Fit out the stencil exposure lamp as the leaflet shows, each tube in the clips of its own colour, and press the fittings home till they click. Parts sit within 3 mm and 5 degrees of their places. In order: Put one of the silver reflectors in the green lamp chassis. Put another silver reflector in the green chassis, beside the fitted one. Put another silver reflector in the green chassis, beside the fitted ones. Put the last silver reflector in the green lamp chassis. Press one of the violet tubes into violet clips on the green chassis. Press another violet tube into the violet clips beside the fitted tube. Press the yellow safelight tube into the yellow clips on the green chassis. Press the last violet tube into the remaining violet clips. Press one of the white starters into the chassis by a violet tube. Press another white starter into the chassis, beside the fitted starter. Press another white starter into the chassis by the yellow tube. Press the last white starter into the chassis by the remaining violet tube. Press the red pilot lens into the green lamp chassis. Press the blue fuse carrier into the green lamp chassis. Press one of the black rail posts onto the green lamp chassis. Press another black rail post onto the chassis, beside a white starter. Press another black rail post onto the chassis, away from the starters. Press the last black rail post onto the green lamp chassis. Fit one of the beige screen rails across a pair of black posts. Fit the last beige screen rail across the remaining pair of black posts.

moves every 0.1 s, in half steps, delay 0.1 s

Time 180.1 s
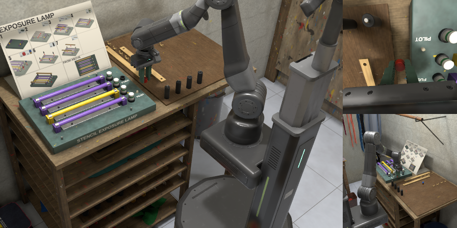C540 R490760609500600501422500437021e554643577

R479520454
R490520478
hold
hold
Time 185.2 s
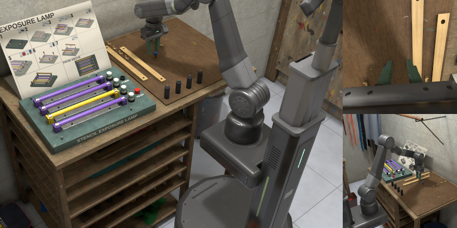C540 R501761673500600499422499437030e547654609

R510498537
hold
hold
hold
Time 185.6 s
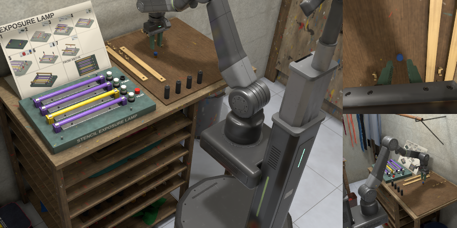C540 R502761678500600499422500437030e547655612

R501520497
R502542496
R502548496
R503538498
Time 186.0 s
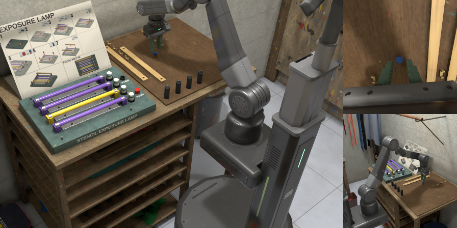C540 R502767677500600500422500437030e545657614

R502520499
hold
hold
R502498499501500502471
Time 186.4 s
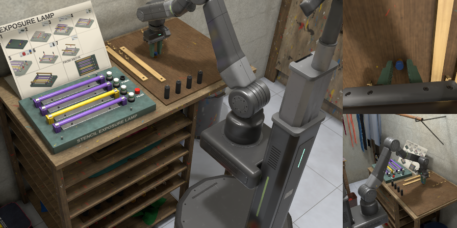C540 R502771677500600500422500437030e544658615

hold
hold
hold
hold
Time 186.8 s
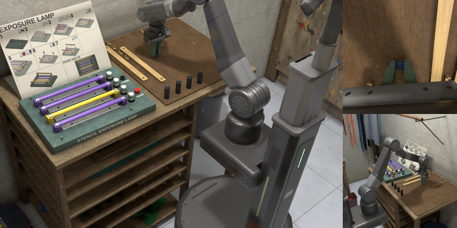C540 R502771677499600500422500437015e544658615

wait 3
R493482486
R483466468
R467466445
R455474427
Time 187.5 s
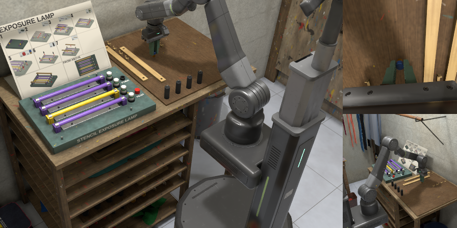C540 R497766669500600500422500437015e544655610

R450480416
R449480414
R449482414
R449482414
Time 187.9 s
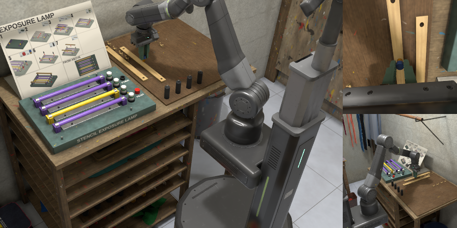C540 R486762653500600501422500437015e543652599

R449482414
R449482414
R450482416
R452486419
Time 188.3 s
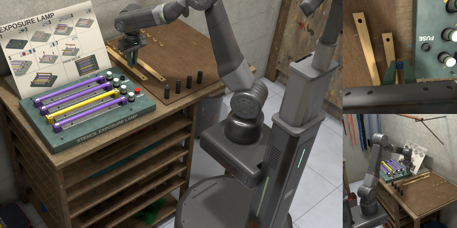C540 R475759634500600501422500437015e540651590

R462500437
R475512456
R488510479
hold
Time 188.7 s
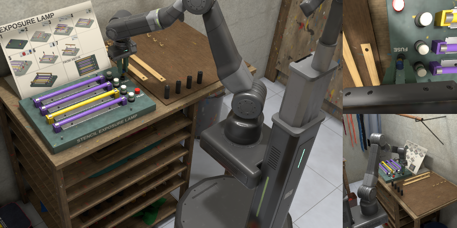C540 R468760624500600500422500437015e537652586

hold
hold
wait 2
R503502501
R504506499
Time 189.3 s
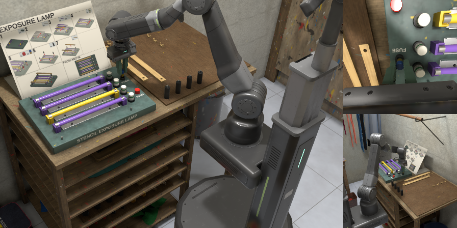C540 R468760624500600500422500437015e537652586

R504512499
R503516501
R502522499
R502522499
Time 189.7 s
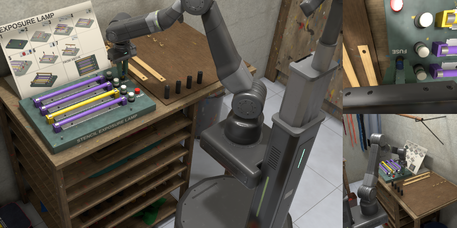C540 R469764624500600500422500437016e536653586

R502518499
R503520501
hold
R502518499
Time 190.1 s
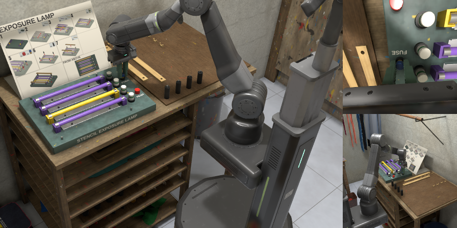C540 R469764624499600501422499437016e535653586

R502508499
R502496499
R503494501
hold
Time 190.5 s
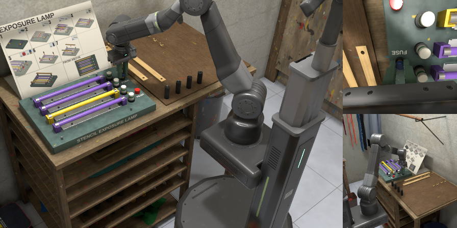C540 R469764624499600500422500437016e536653586

hold
R502498499
hold
hold
hold
R503498501500500500513
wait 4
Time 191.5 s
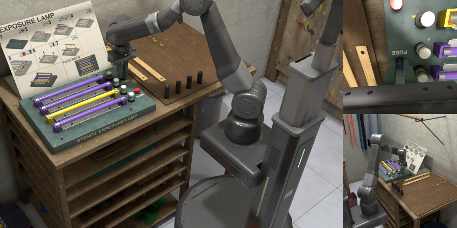C540 R469764624499600500422500437029e536653586

hold
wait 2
R512472499500500500506
R524446500
R559448506
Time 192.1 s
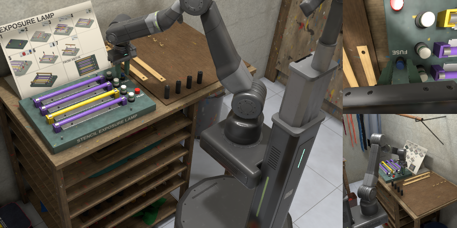C540 R471758624500600500422500437029e540650585

R593468509
R609482511
R610490510
R610494510
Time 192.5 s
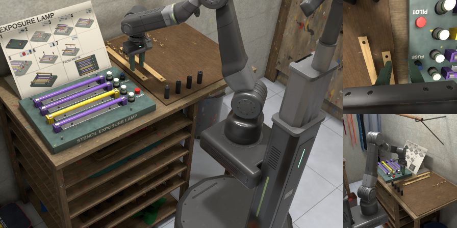C540 R492754626499600500422500437035e556643583

R612496511
R612496511
R612496511
R612496511
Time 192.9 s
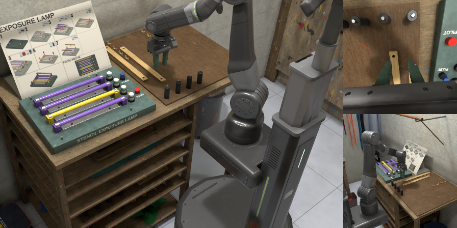C540 R514753628499600500422499437035e572638580

R612496511
R610496510501500497500
R607496512
R594496511
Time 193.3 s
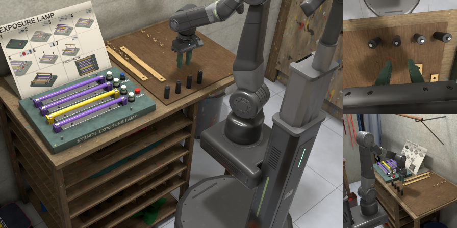C540 R538752631499600500422500437035e586636574

R575498507
R541500504
hold
hold
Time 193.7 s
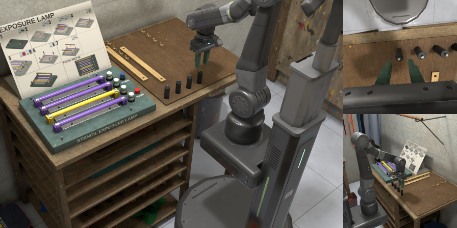C540 R551752632500600500422500437035e590636571

hold
hold
hold
hold
R499500503
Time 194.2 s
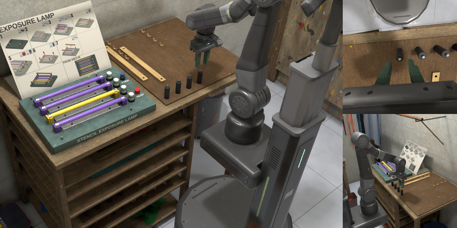C540 R551752632500600500422500437035e590636571

hold
hold
hold
R500532500
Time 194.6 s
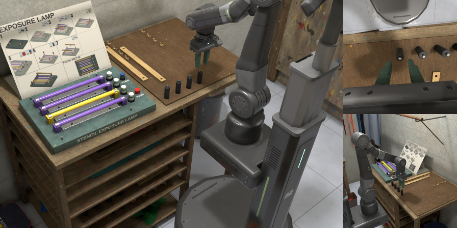C540 R551752632500600500422500437035e589636571

R500566500
R500572500
R500558500
R502532499
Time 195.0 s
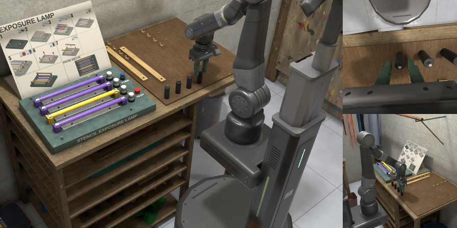C540 R550766632500600500422500437035e580637580

R502510499
hold
R500500500498500501465
hold
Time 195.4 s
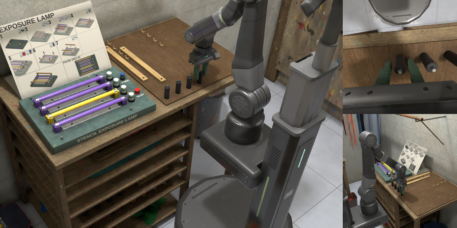C540 R551768632500600500422500437035e579637581

R500500500500500500500
hold
hold
R500498500
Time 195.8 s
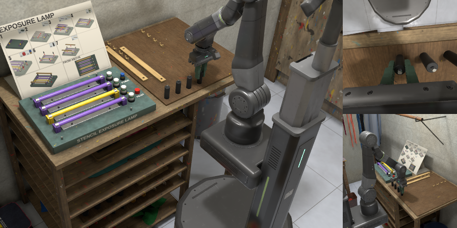C540 R551767632500600500422500437021e579637582

hold
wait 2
R497472499
R487446499
R456440496
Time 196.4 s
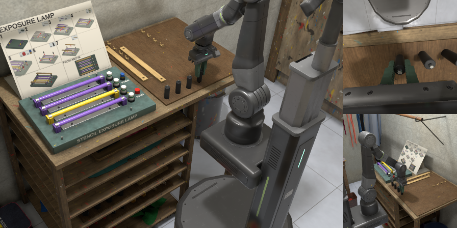C540 R549762632500600500422500437021e583636578

R423446497
R401460497
R395472494
R392482494
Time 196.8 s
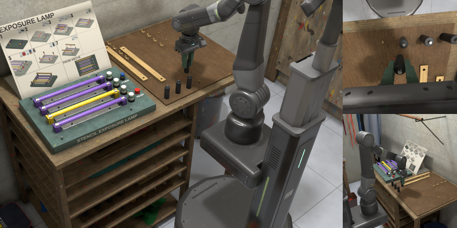C540 R527752631501600500422501437021e579637578

R393486495
R391490497
R391490497
R392492494
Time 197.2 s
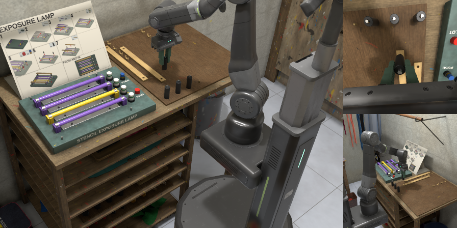C540 R506750631501600500422501437021e565640582

R392492494
R393492495
R393490495
R393492495
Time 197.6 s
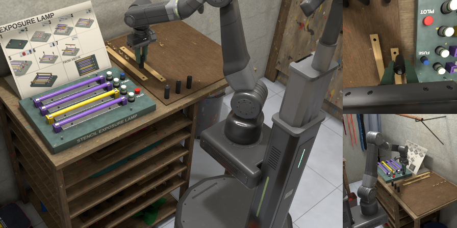C540 R482748629501600500422500437021e550645585

R393494495
R393498495
R395500494
R395510494
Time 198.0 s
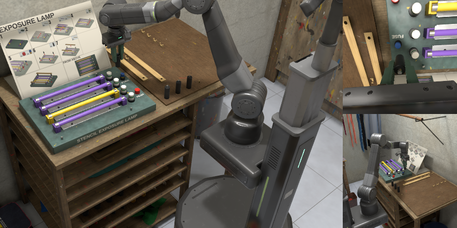C540 R455748628501600500422500437021e533655587

R402520494
R430534497
R460540498
R484526498
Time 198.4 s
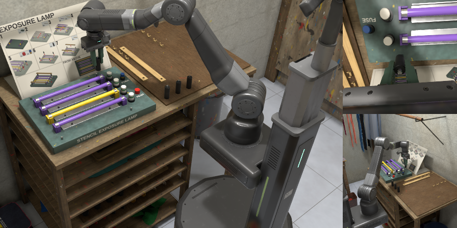C540 R441755628501600500422500437021e520665589

R497506499
hold
hold
hold
hold
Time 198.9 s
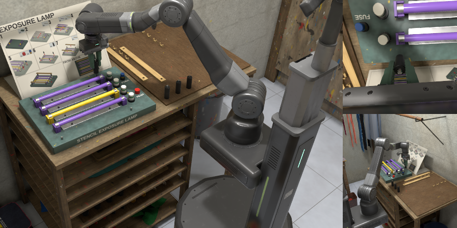C540 R441756627500600500422500437021e519666589

R504498499
hold
R504496499
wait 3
R502502499
R503508501
